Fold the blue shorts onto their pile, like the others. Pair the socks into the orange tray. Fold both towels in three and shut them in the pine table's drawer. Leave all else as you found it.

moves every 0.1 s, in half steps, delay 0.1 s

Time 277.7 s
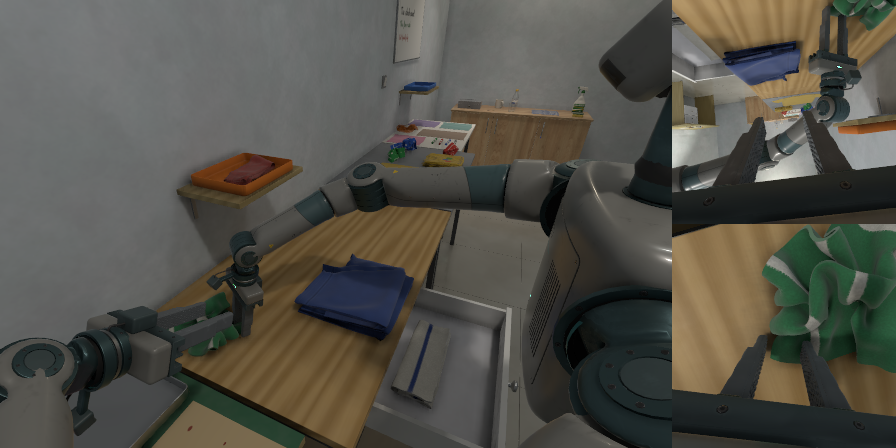C529 R431681425482598502440487579044e520583445 L446606360539542582410500543049e468597237

R504496502 L505498503
hold
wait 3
R503500500497500500500
R504502502492500497500
R504506502489500494500
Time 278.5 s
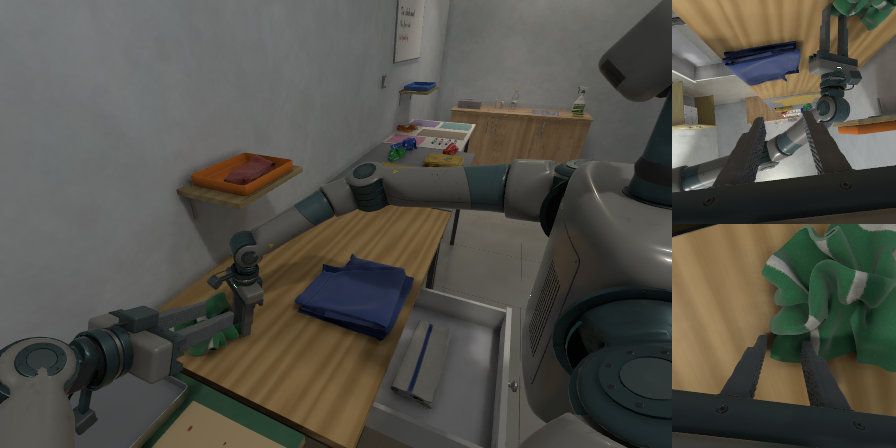C529 R431681425482598501440488579044e520583446 L446606360539542582410500543049e468597238

R504506502488498492500
R506506500491498492500
hold
hold
hold
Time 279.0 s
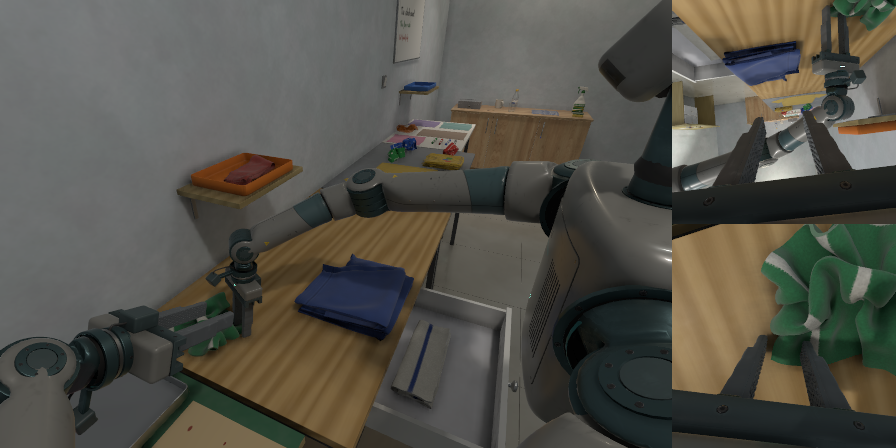C529 R431682425487599494439496579044e520586444 L446606360539542582410500543049e468597238

hold
R503500500
R503502500
R503504500
R503506500
R503508500
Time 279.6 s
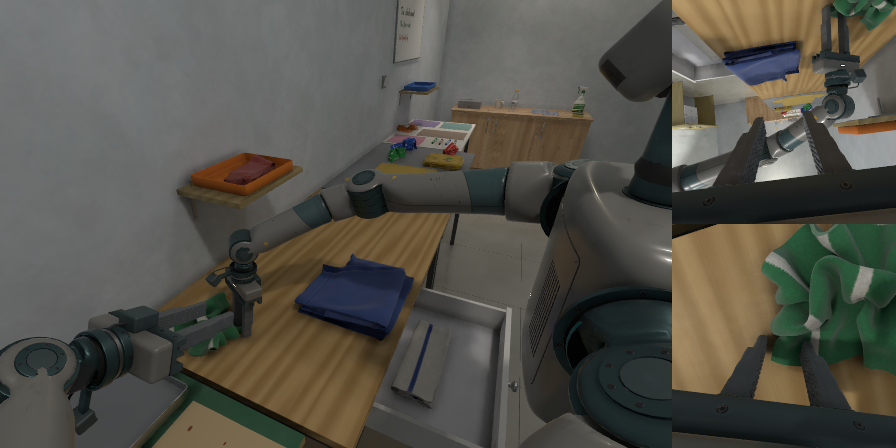C529 R431683425487599495439496579044e520587443 L447606360539542582410500543049e468597237

R503508500
hold
hold
R504506502499500501491
hold
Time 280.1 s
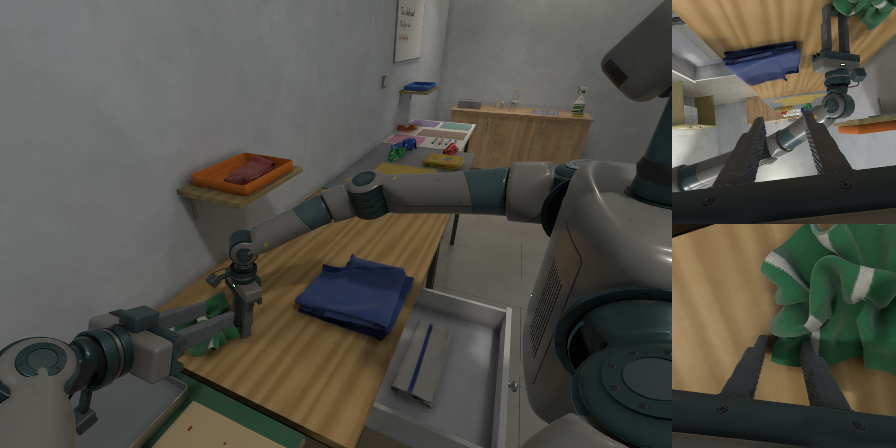C529 R431683426486599495439495579035e520587443 L447606360539542582410500543049e468597238

R507506499497500500490 L501498501
R507506499499500499490
R507506496499500499490
R507506496499500499490
R509506495499500499493
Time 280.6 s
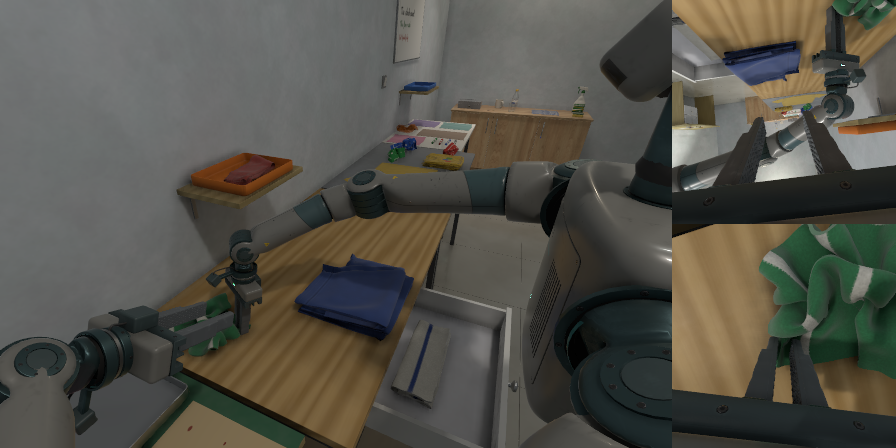C529 R431683426486599495439495579016e520587443 L446606360539542582410500543049e468597238

hold
R507506496499500499494
R507504496499500499494
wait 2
R506506498
hold
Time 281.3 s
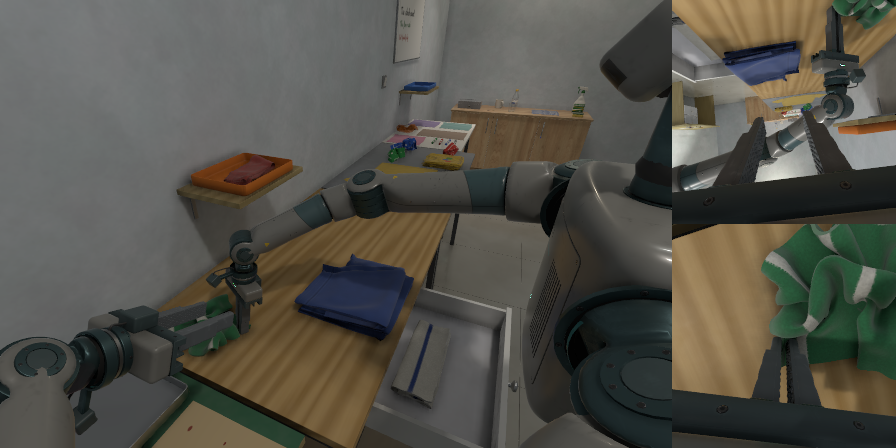C529 R432683425486599495439496579008e520587443 L446606360539542582410500543049e468597238

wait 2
R507482499501498501500
R510460496505498503500
R514428495511496506500
R517402493514494509500
R522380494515494511500
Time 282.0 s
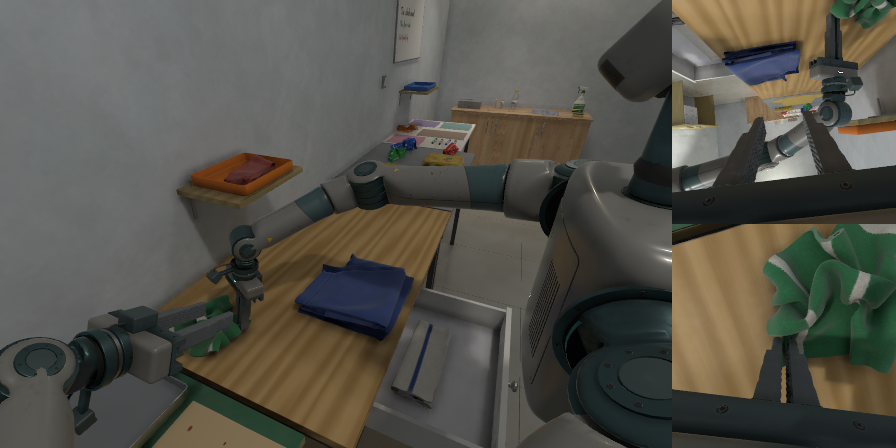C529 R433674424483599499438490578006e522578449 L446606360539542582410500543049e468597238

R526374493514492509500
R527374494511492509500
R529376493509490508500
R530376495508488506500
R532376493505486506500
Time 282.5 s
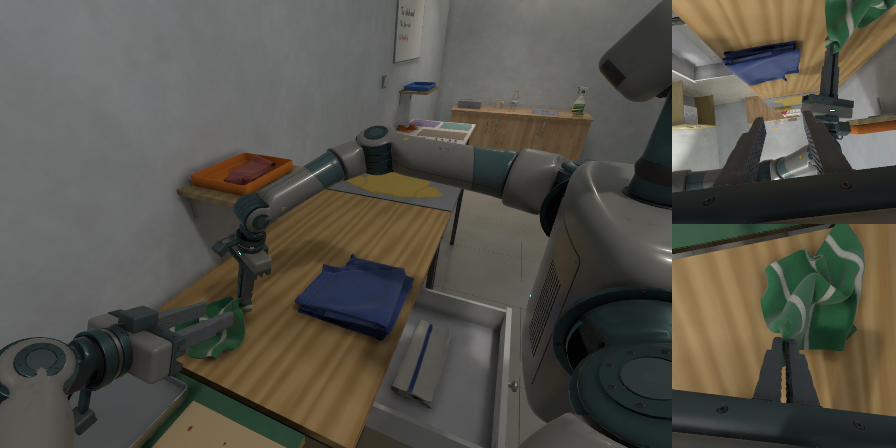C529 R438648423476597507434479572006e527559457 L446606360539542582410500543049e468597238

R536378492505486506500e528420523
R537378494502486506500
R539380492504484504500
R540380494502484506500
R542380492502484506500
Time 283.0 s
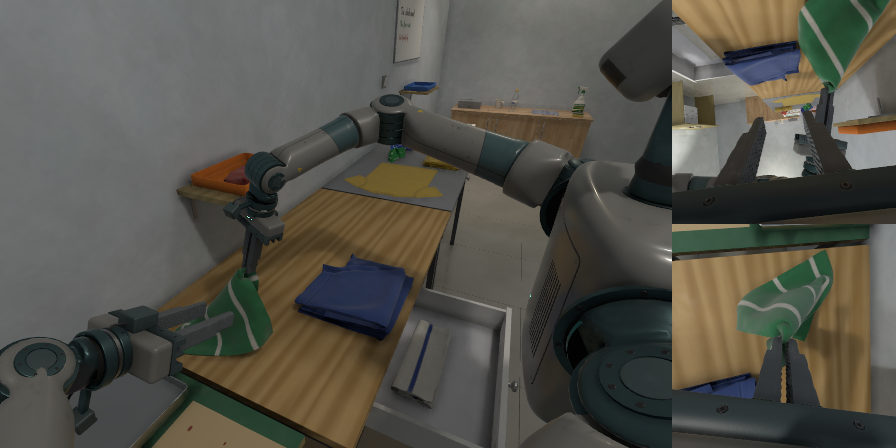C529 R445623421471595507428474564006e535543463 L446606360540542582410500543049e468597238

R543380494502484506500
R543380494504486504500
R543380494504486504500e539436511
R544380493504488504500e542434508
R546380494502488506500e545436508
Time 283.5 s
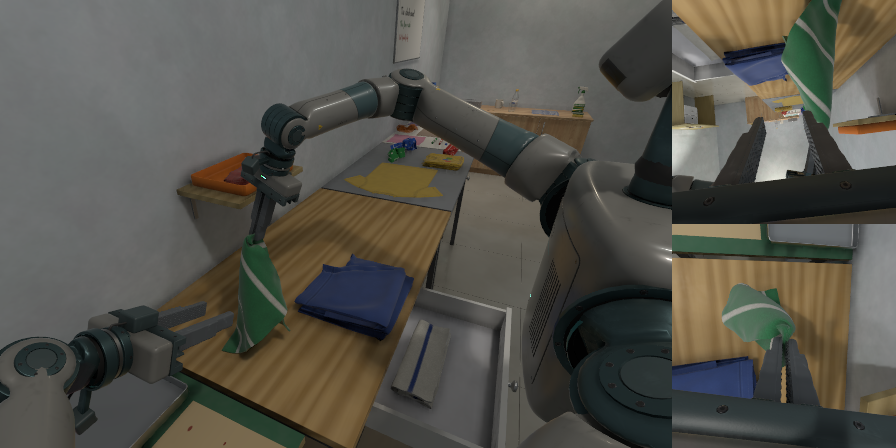C529 R454596419466594506423468555006e544529467 L446606360539542582410500543049e468597238

R547382496502488506500
R548384497502490506500
R550384496505490506500
R551384497505490506500
R553382496505490506500
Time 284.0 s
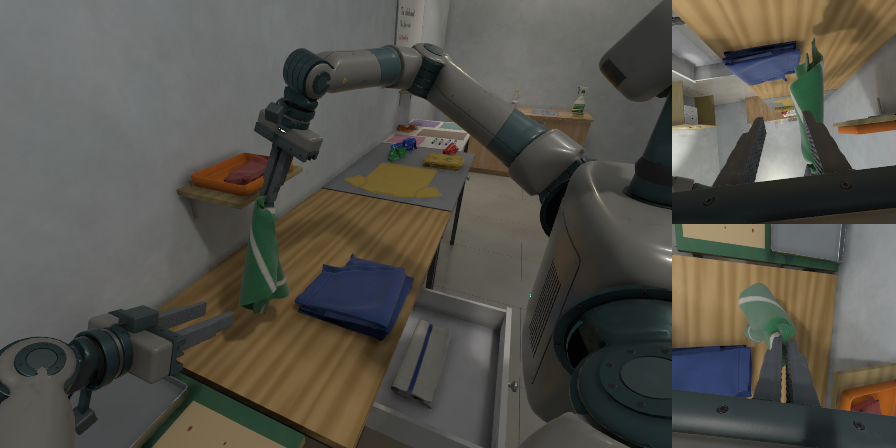C529 R463574418462592506421464549006e554517468 L446606361539542582410500543049e468597238

R553388496502492506500
R546404497502494506500e540458499
R537424499
R524454500501496501500
hold
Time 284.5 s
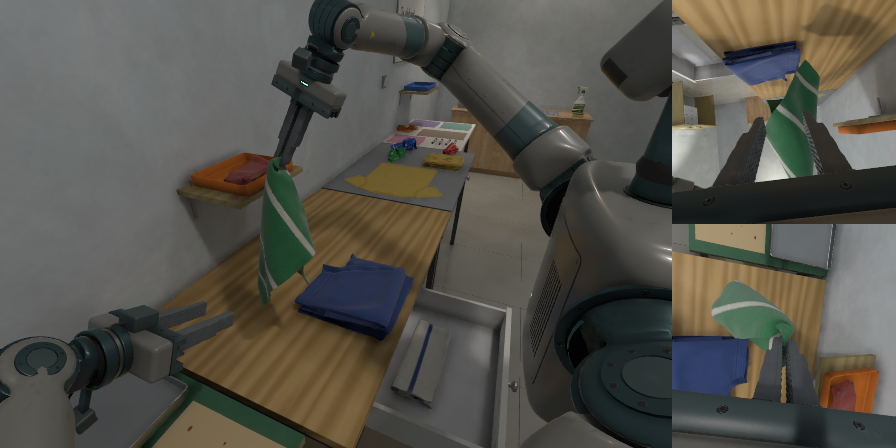C529 R471555418458591506420460545006e563509469 L447606361539542582410500543049e468597238

hold
hold
R503496500
hold
R503496500501500501500
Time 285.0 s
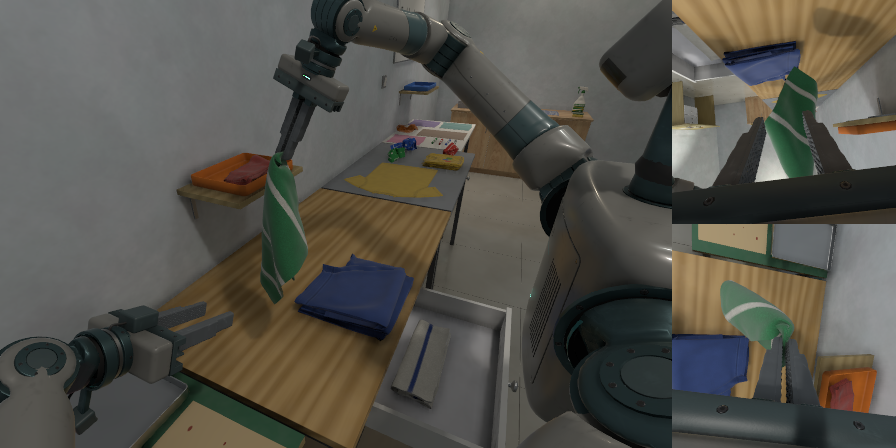C529 R471555417458591505419460544006e563508469 L446606361539542582410500543049e468597238

hold
hold
hold
hold
hold
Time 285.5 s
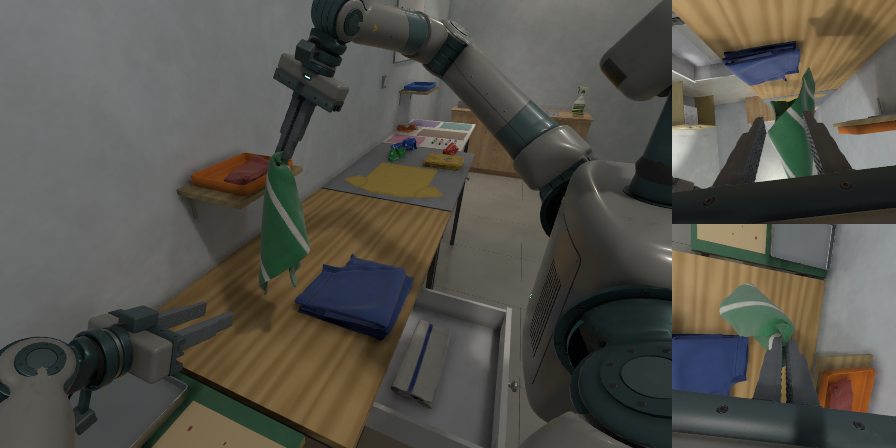C529 R471555418458591506420460544006e563508468 L446606361539542582410500543049e468597238

hold
hold
hold
hold
hold
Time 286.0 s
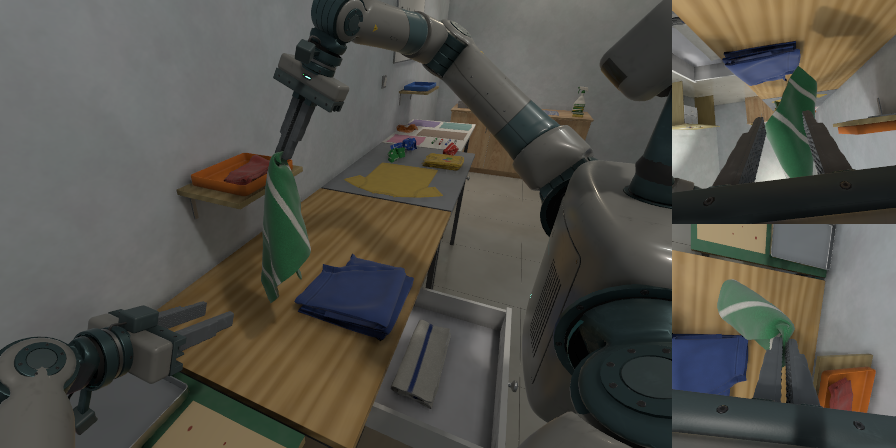C529 R471555418458591506420460544006e563508468 L446606361539542582410500543049e468597238

hold
hold
hold
hold
hold
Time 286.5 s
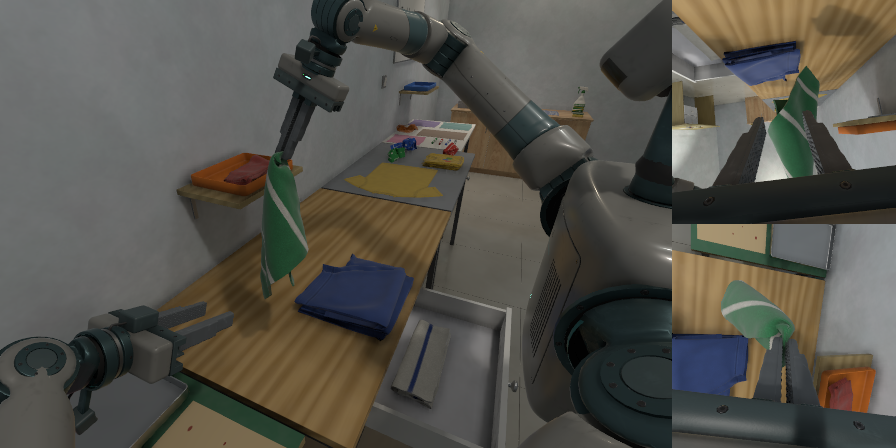C529 R471555418458591506420460544006e563508468 L446606361539542582410500543049e468597238

hold
hold
hold
hold
hold
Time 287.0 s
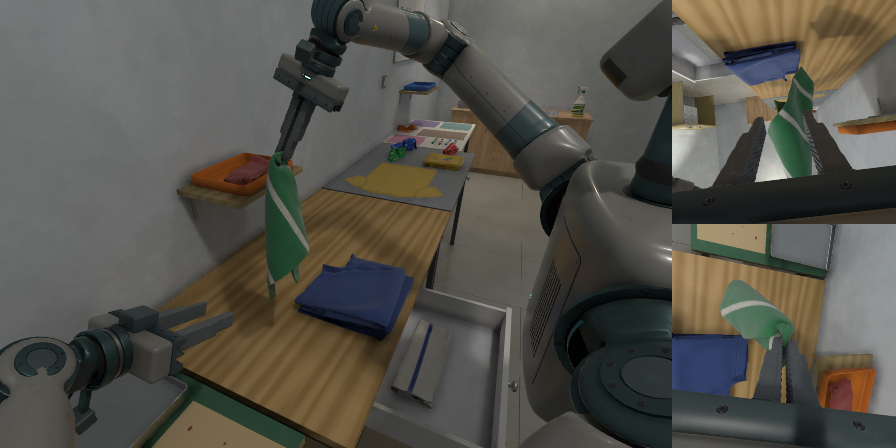C529 R471555418458591506420460544006e563508468 L446606361539542582410500543049e468597238

hold
hold
hold
hold
hold
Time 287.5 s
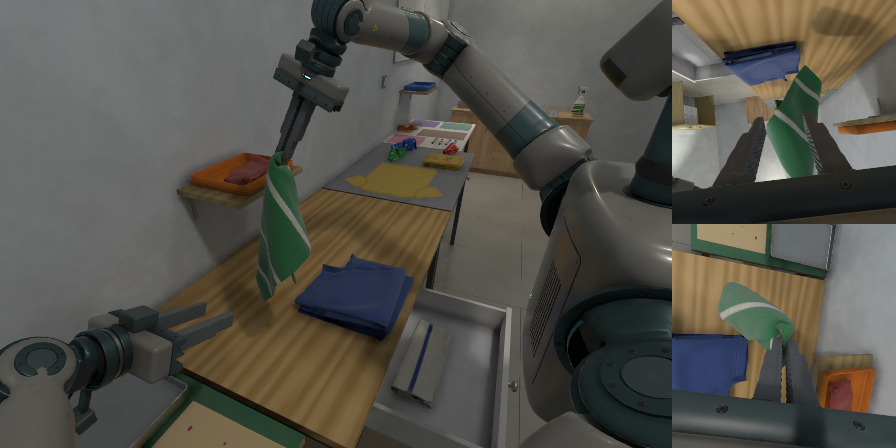C529 R471555418458591506420460544006e563508468 L446606361539542582410500543049e468597238

hold
hold
hold
B500497500
B500492500
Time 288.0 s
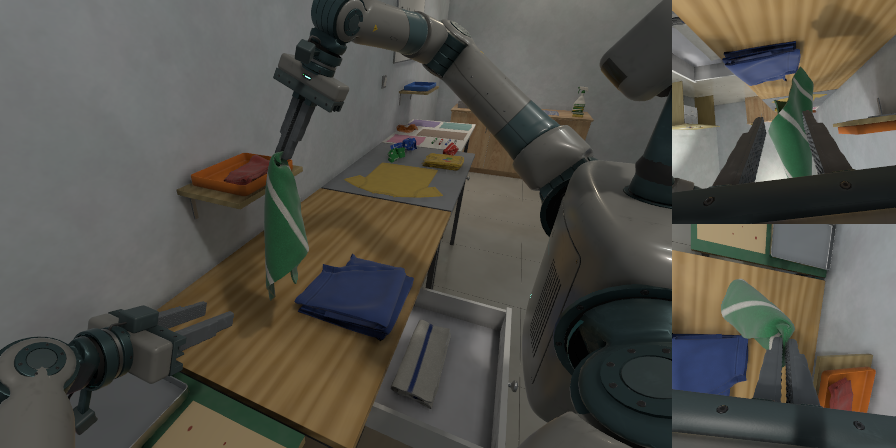C529 R471555418458591506420460544006e563508469 L446606361539542582410500543049e469597238

B499485500
B499479500
B499473500
B499467500
B499461499
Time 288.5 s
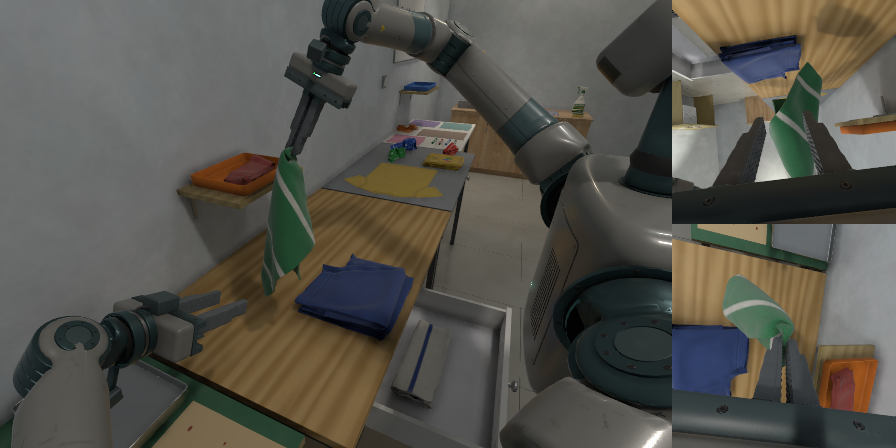C529 R478555430458591506420460544006e569508480 L453606373539542582410500543049e474597249

B499456499
B498452500
B498447500
R506498500 B498443499
B498439499
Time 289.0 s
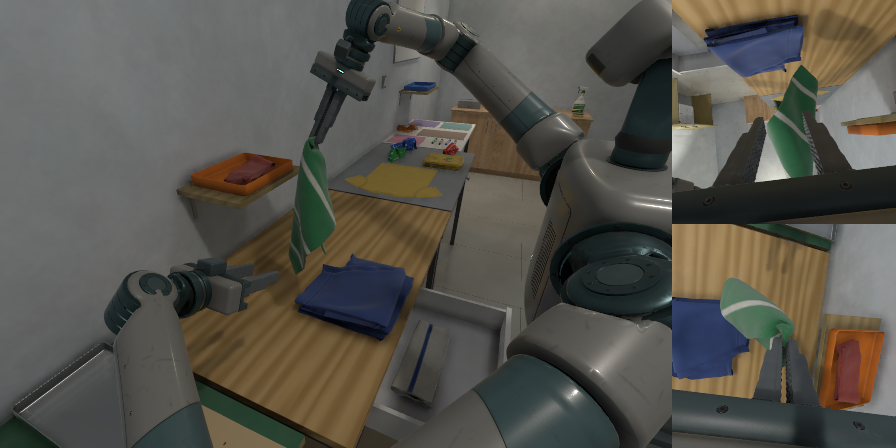C529 R489555452458591506420460544006e581508503 L464606395540542582410500544049e486597273

B498435500
B498432500
B498430500
B497428499
B497426499
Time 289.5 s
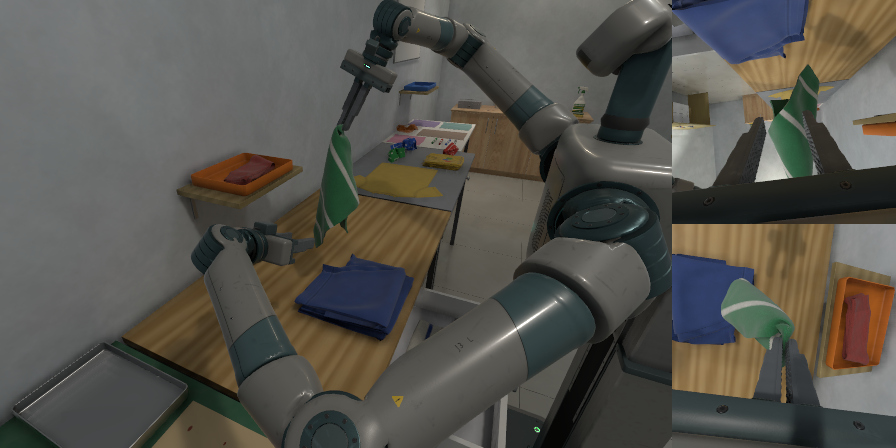C529 R506555485458591506420460544006e598508536 L481606428540542582410500544049e503597305

B497425499
B498425500
B498425500
B498425499
B497427499
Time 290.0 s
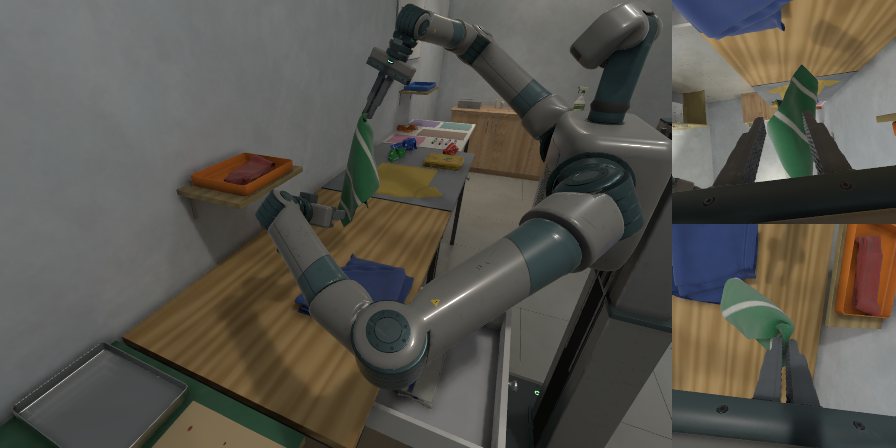C529 R527555525458591506420460545006e617508571 L501606468540542582410500544049e521597341

B497429500
B498430500
B498433499
B498436499
B498440500
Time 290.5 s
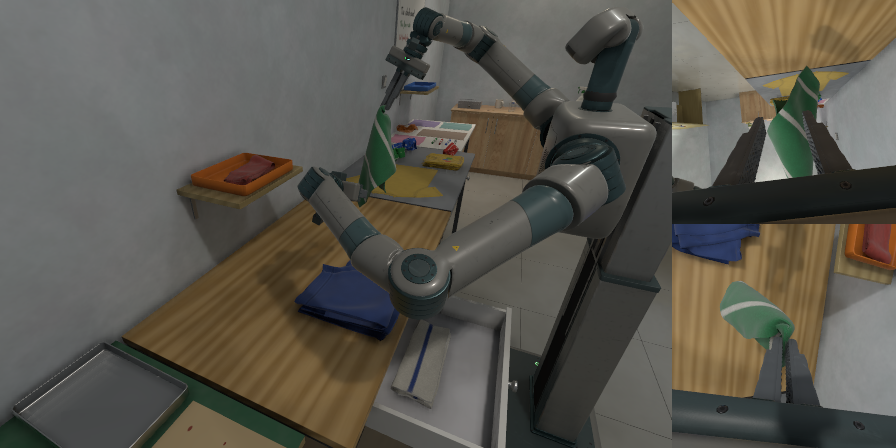C529 R542555554458591506420460545006e634508604 L517606497540542581410500544049e538597374

B498443500
B498448499
B498453499
B499458500
B499463500
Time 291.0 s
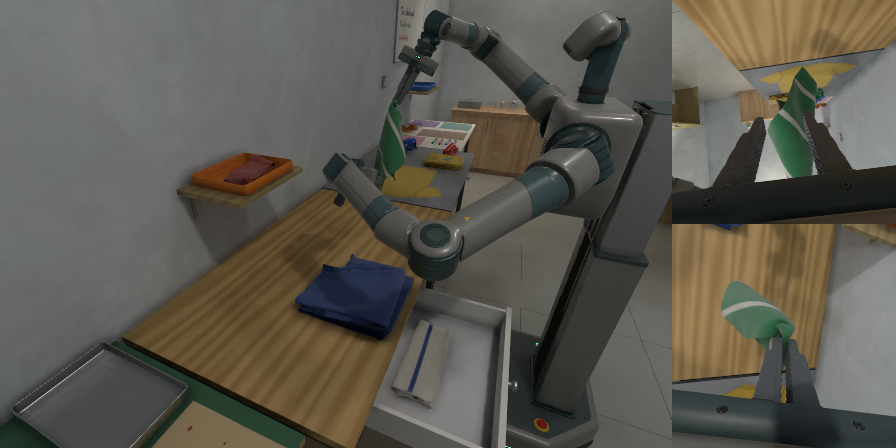C529 R555555578458591506420460545006e647508628 L530606521540542581410500544049e550597398

B499469500
B499475500
B499480500
B500486500
B500493500
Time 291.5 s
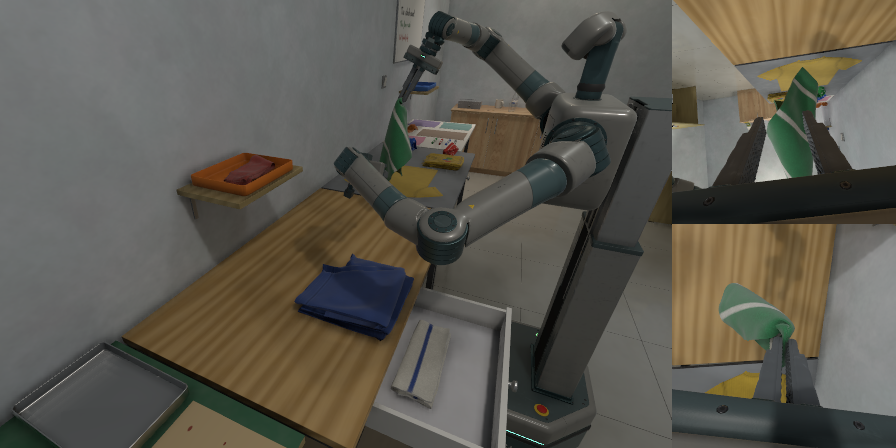C529 R561555589458591506420460545006e653508639 L536606533540542581410500544049e556597409

hold
hold
hold
hold
hold
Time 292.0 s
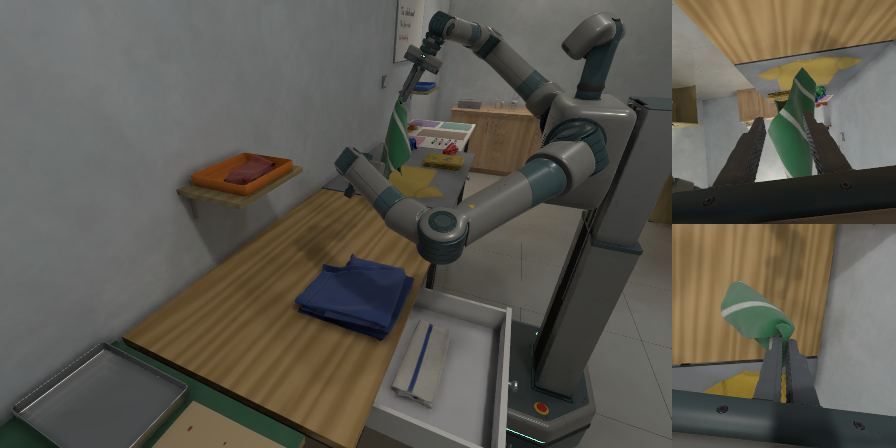C529 R561555589458591506420460545006e653508639 L535606532540542581410500544049e556597409

hold
hold
hold
hold
hold
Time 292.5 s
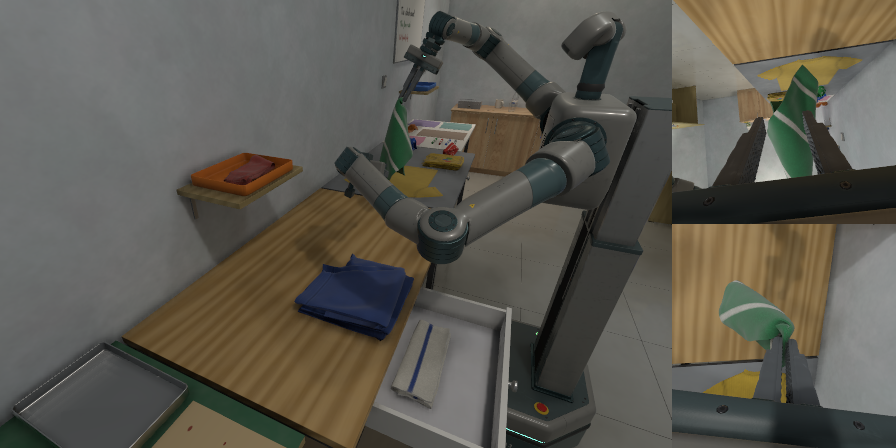C529 R561555589458591506420460545006e653508639 L535606533540542581410500544049e556597409

hold
hold
hold
hold
hold
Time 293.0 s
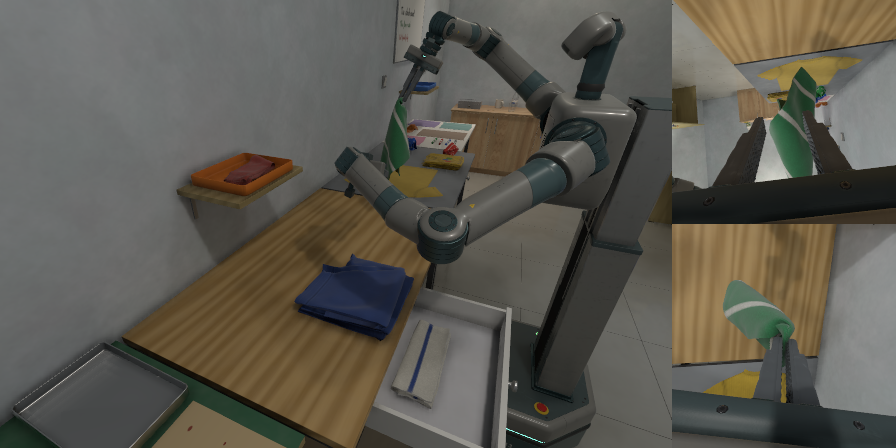C529 R561555589458591506420460545006e653508639 L535606533540542581410500544049e556597409

hold
hold
hold
hold
hold
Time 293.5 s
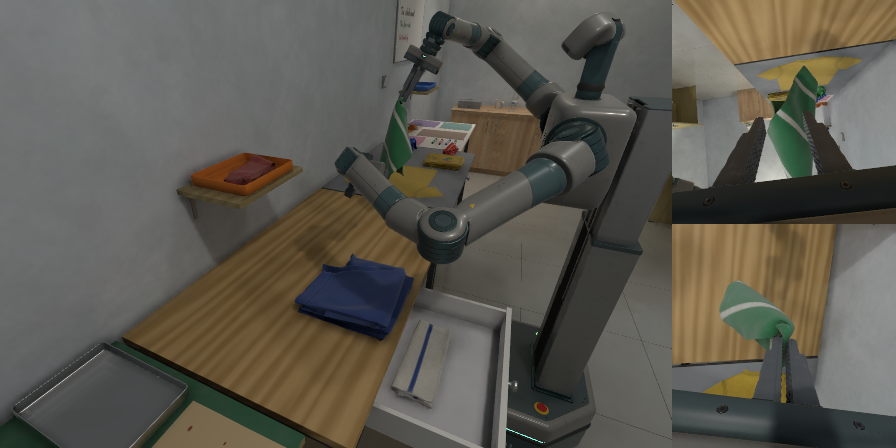C529 R561555589458591506420460545006e653508639 L535606533540542581410500544049e556597409

hold
hold
hold
hold
hold
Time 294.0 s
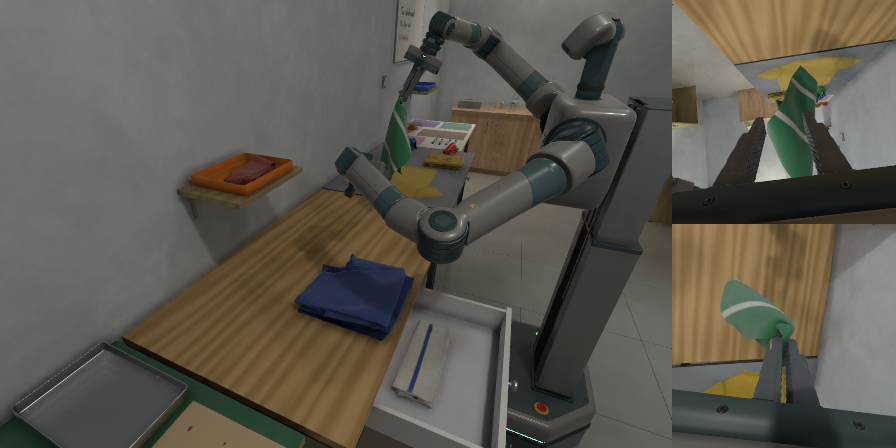C529 R561555589458591506420460545006e653508639 L535606533540542581410500544049e556597409

hold
hold
hold
hold
hold
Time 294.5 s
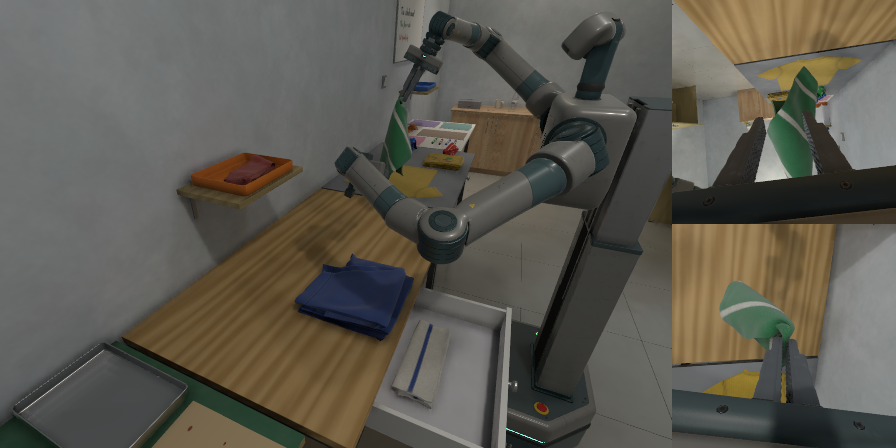C529 R561555589458591506420460545006e653508639 L535606533540542581410500544049e556597409

hold
hold
hold
hold
hold
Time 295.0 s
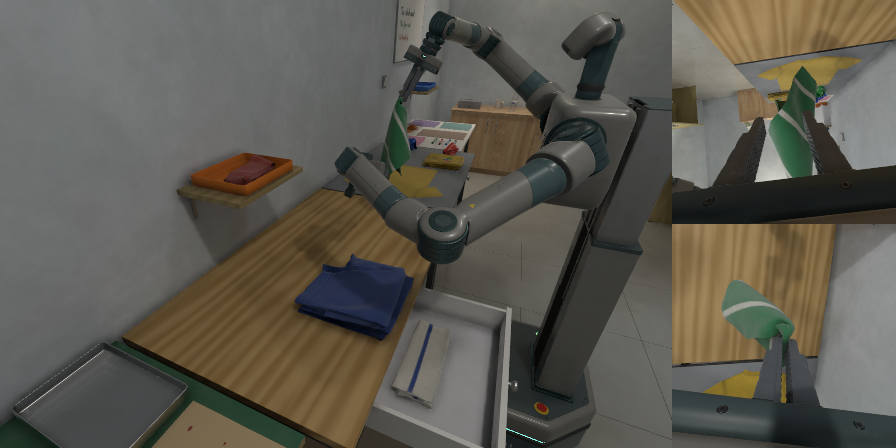C529 R561555589458591506420460545006e653508639 L535606533540542581410500544049e556597409

hold
hold
hold
hold
hold
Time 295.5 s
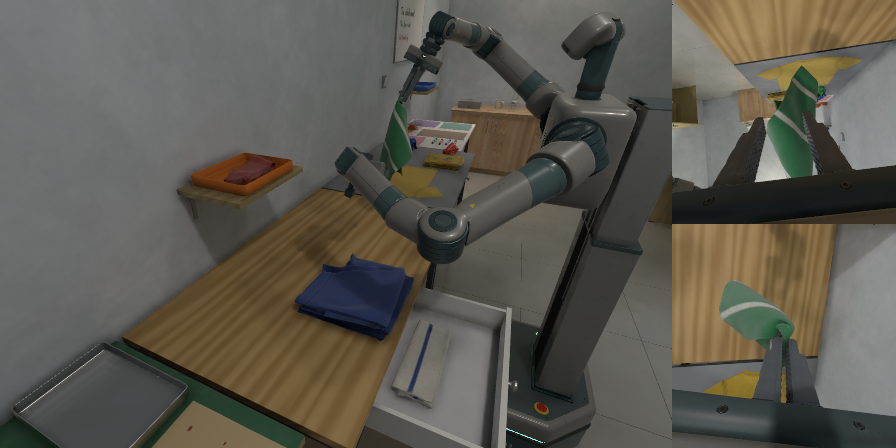C529 R561555589458591506420460545006e653508639 L535606533540542581410500544049e556597409

hold
hold
hold
hold
hold
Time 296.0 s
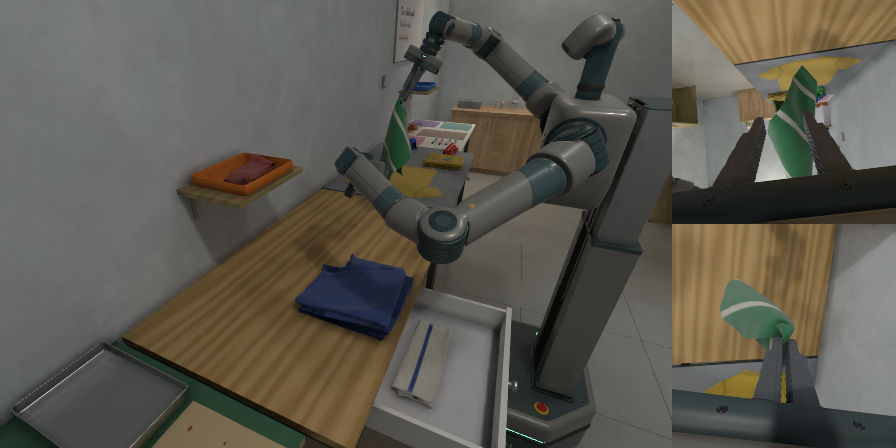C529 R561555589458591506420460545006e653508639 L535606533540542581410500544049e556597409

hold
hold
hold
hold
hold
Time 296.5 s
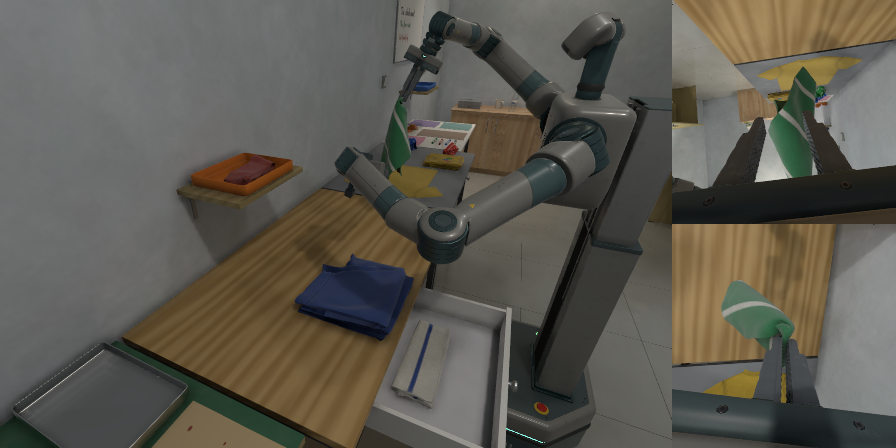C529 R561555589458591506420460545006e653508639 L535606533540542581410500544049e556597409

hold
hold
hold
hold
hold
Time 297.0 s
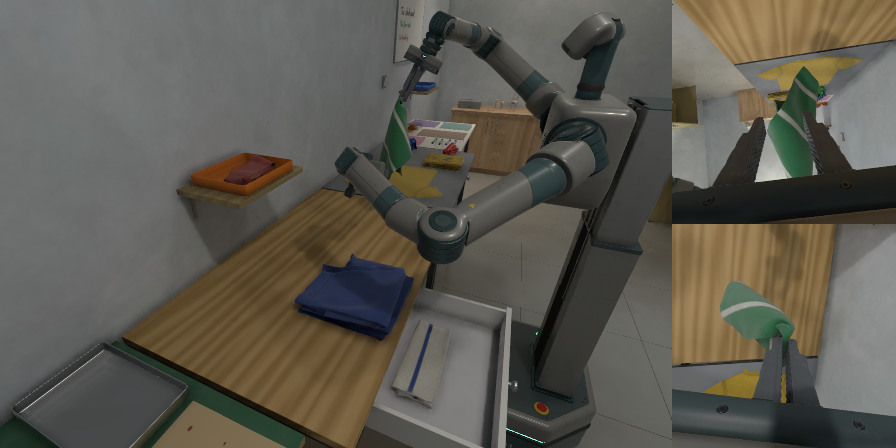C529 R561555589458591506420460545006e653508639 L535606533540542581410500544049e556597409

hold
hold
hold
hold
hold
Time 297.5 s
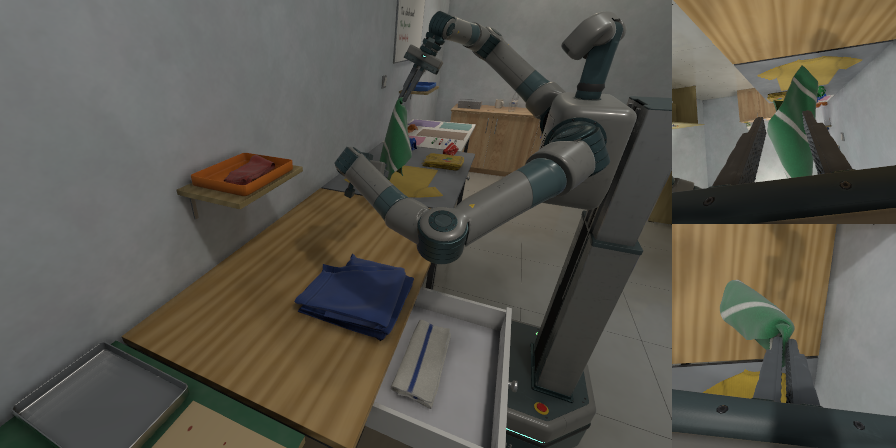C529 R561555589458591506420460545006e653508639 L535606533540542581410500544049e556597409

hold
hold
hold
hold
hold
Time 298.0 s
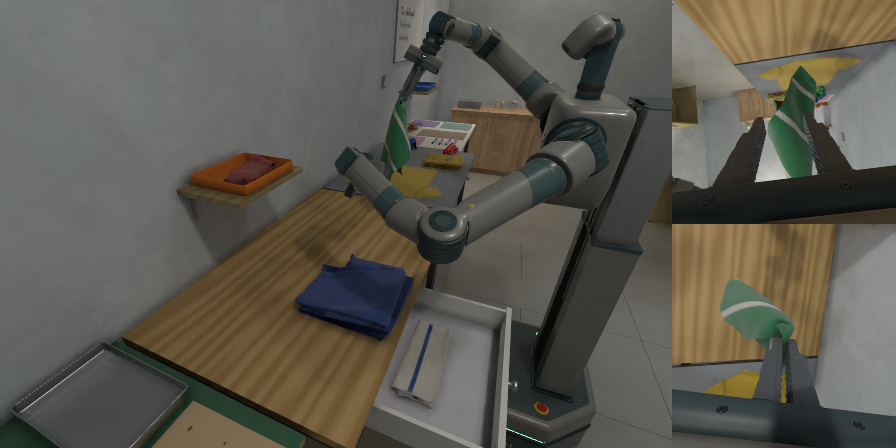C529 R561555589458591506420460545006e653508639 L535606533540542581410500544049e556597409

hold
hold
hold
hold
hold
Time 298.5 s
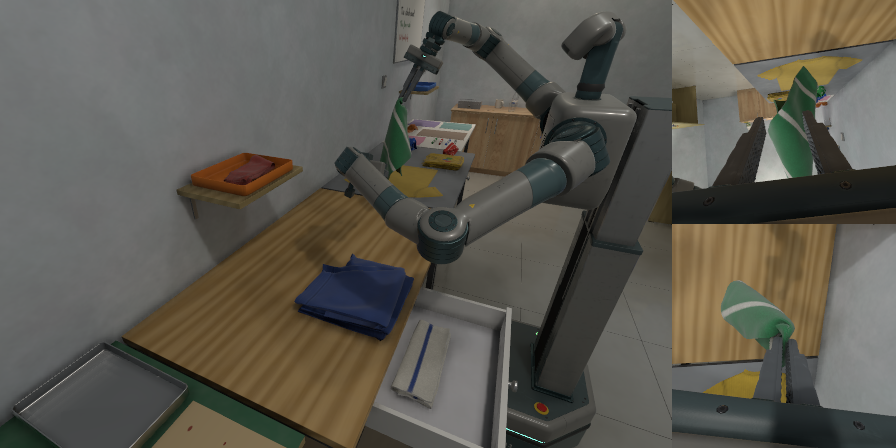C529 R561555589458591506420460545006e653508639 L535606533540542581410500544049e556597409

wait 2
L520504504503494500500
L539512508504486499497
L566522517509474498500
L581528524510464496500
L589532536513460496500
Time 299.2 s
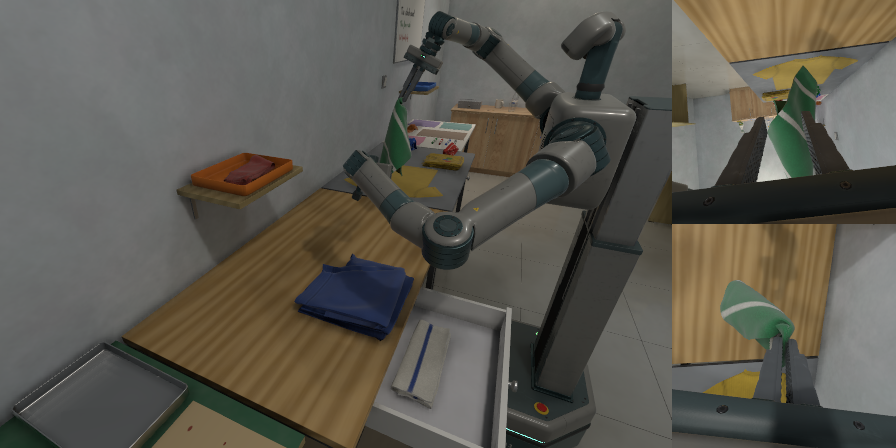C529 R561555589458591506420460545006e653508639 L542609534533540586406500535046e562599401

L584528546516460497497e532508455
L568520549516466497500e514496477
L551514545514472498500
L540508542510478499500
L539508543510480499500e499536523
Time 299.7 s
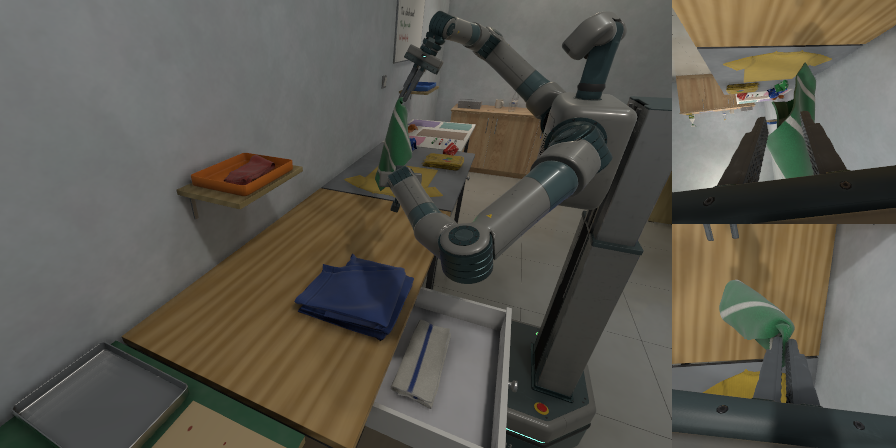C529 R561555589458591506420460545006e653508639 L556615544508530595400500509043e565599396

L540506548510480499500e512580538
L539508553511478501500e527620554
L536506556510476502500
L534508566510470502500
L536510580513466502500
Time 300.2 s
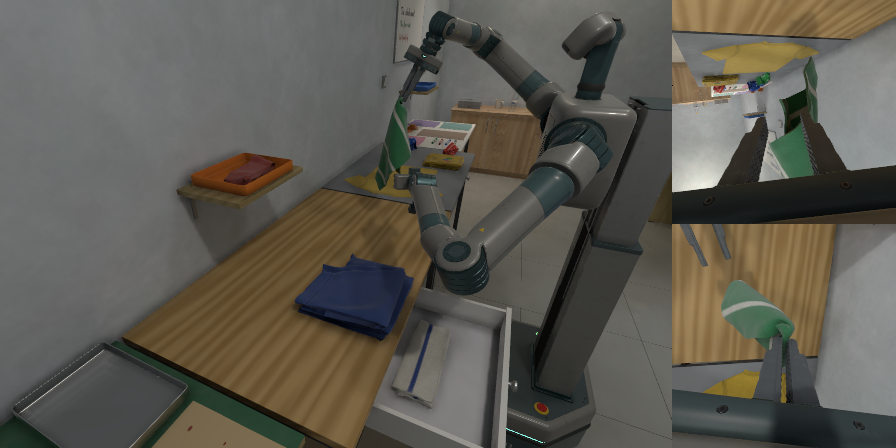C529 R561555589458591506420460545006e653508639 L564617553496524597400500496043e570621407

L526510584513466502500
L511506576510470502500
L500502554506480500500
L498502531
L499500511
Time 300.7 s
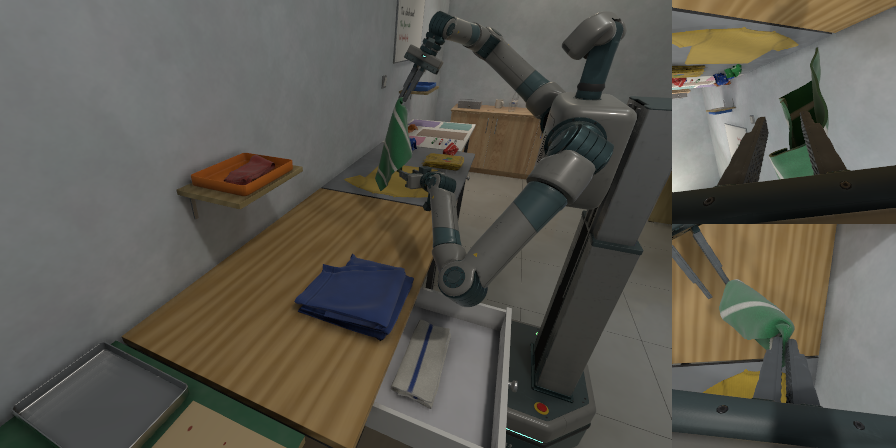C529 R561555590458591506420460545006e653508639 L567619569476518596403500476043e582645429

L501500501500498500500
hold
L501498499
hold
hold
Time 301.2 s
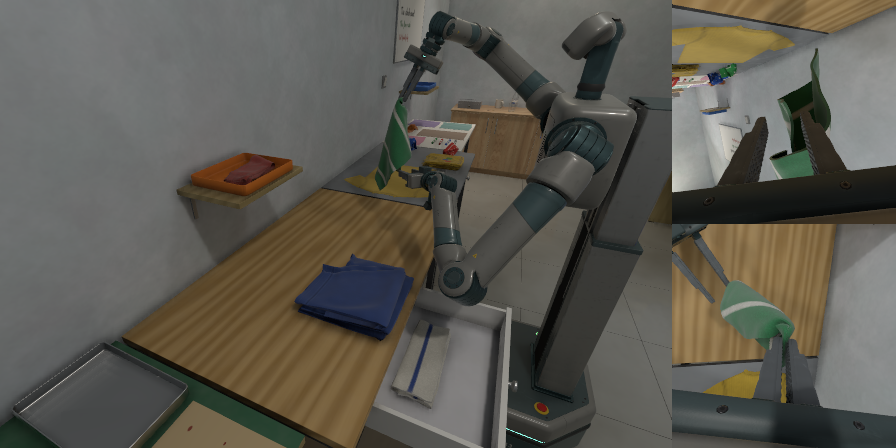C529 R561555589458591506420460545006e653508639 L567619569476518595403500475043e583646430

hold
hold
hold
hold
hold
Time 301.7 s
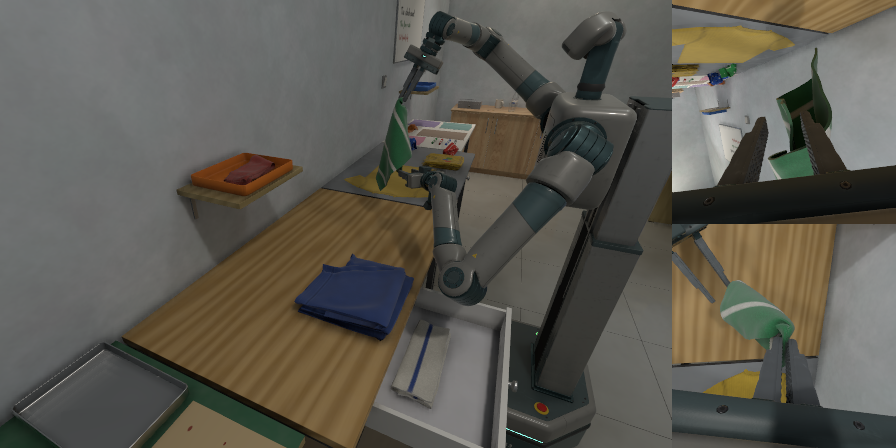C529 R561555590458591506420460545006e653508639 L567619569476518595403500475043e582646430

hold
hold
hold
hold
hold
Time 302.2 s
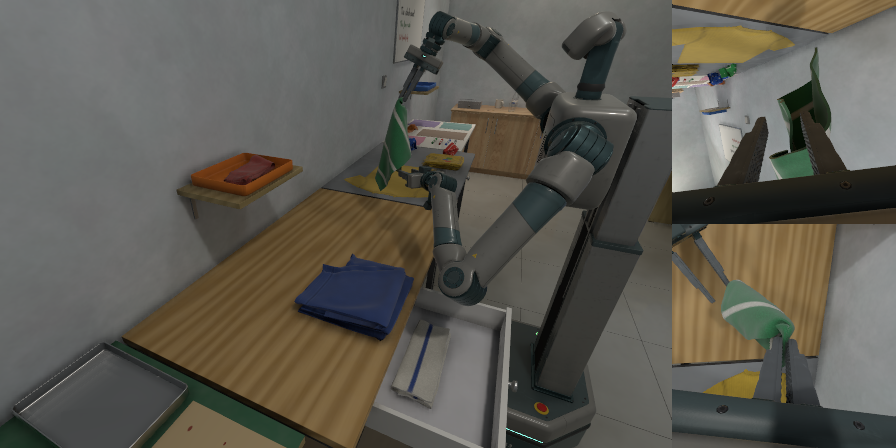C529 R561555590458591506420460545006e653508639 L567619569476518595403500475043e582646430

hold
hold
hold
hold
hold
